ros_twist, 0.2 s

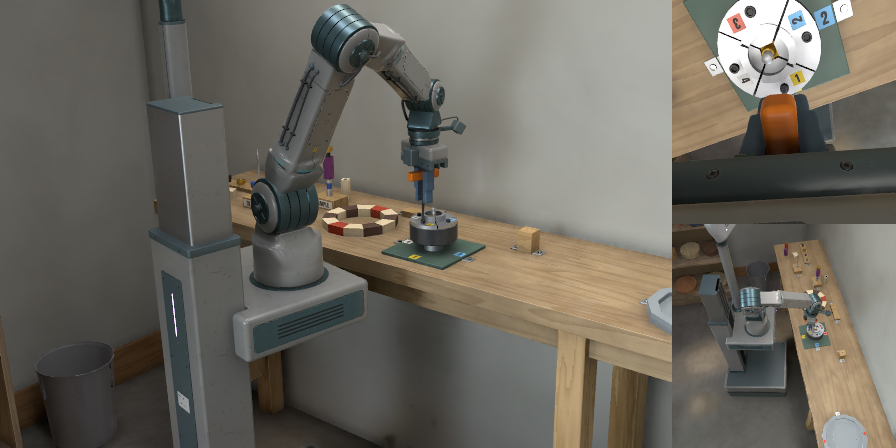R 385 -61 141, 0 1 -100, -12 -99 -1, 17. Base. Camera -892 -1448 720, 57 76 -32, 79 -61 -4

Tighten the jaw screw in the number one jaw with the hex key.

twist: {linear: {x: 0.000, y: -0.004, z: 0.000}, angular: {x: -0.03, y: 0.05, z: -2.05}}
gripper: {position: 0.000}
cmd_vel: {linear: {x: 0.000, y: 0.000}, angular: {z: 0.00}}
